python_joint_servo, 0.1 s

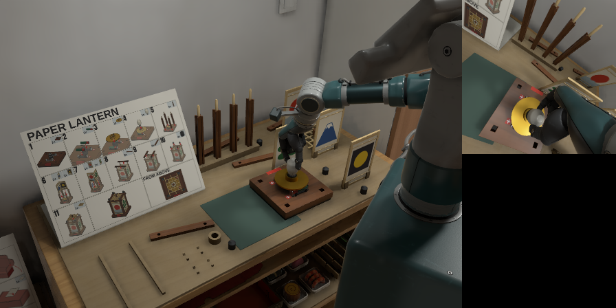R joints 30 88 -45 98 75 -62 45, 429 -480 117, -29 19 -94, 81 -48 -35, 18, tips 15 24 124, 14 70 125, 6 44 63, -10 42 56, -22 41 51. Torso joints 697. Base. Camera 28 486 881, 43 -69 -58, -85 -53 0
arm.servo_j([0.523, 1.540, -0.792, 1.704, 1.301, -1.084, 0.779])
arm.gripper.move(0.018)
arm.move_thumb(0.015, 0.024, 0.124)
arm.move_index(0.014, 0.070, 0.125)
arm.move_middle(0.006, 0.044, 0.063)
arm.move_ring(-0.010, 0.042, 0.056)
arm.move_little(-0.022, 0.041, 0.051)
torso.move(0.697)
base.move(0.000, 0.000, 0.000)

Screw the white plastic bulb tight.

arm.servo_j([0.530, 1.513, -0.777, 1.728, 1.196, -1.240, 1.287])
arm.gripper.move(0.003)
arm.move_thumb(0.017, 0.043, 0.119)
arm.move_index(0.018, 0.050, 0.120)
arm.move_middle(0.006, 0.045, 0.063)
arm.move_ring(-0.011, 0.043, 0.055)
arm.move_little(-0.021, 0.041, 0.052)
